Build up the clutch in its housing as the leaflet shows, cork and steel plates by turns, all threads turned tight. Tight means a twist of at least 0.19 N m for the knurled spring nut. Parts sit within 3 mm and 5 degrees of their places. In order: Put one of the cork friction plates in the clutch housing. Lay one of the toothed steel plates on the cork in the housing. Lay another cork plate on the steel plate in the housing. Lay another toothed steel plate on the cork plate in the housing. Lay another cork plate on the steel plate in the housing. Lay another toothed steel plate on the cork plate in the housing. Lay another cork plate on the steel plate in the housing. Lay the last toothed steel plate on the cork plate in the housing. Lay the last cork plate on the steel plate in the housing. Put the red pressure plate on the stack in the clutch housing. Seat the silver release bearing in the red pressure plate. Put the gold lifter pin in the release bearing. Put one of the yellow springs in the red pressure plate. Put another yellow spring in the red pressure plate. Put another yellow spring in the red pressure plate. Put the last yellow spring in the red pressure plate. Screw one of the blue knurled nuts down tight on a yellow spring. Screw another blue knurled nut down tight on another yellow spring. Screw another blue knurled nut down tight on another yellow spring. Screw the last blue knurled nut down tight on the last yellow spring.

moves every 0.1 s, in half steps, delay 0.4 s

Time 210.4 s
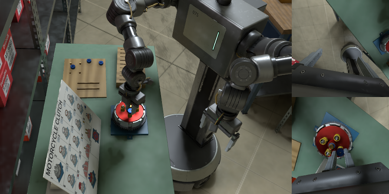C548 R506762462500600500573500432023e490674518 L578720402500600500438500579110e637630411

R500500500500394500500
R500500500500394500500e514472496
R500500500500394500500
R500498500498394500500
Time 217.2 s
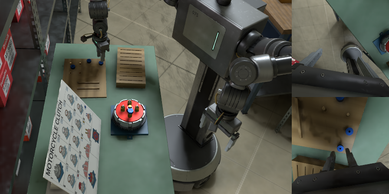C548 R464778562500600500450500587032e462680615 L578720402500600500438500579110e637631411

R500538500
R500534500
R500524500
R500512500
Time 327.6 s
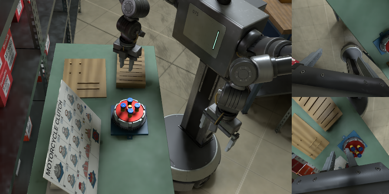C548 R498732497500600500589500454032e476644552 L578720402500600500438500579110e637630411

hold
hold
hold
hold
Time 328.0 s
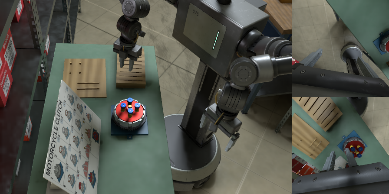C548 R498732497500600500589500454032e476644552 L578720402500600500438500579110e637630411

hold
hold
hold
hold
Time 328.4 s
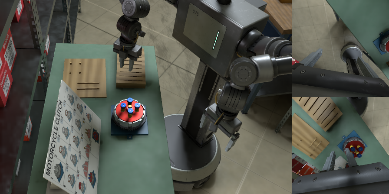C548 R498732498500600500589500454032e476644552 L578719402500600500438500579110e637630411

done
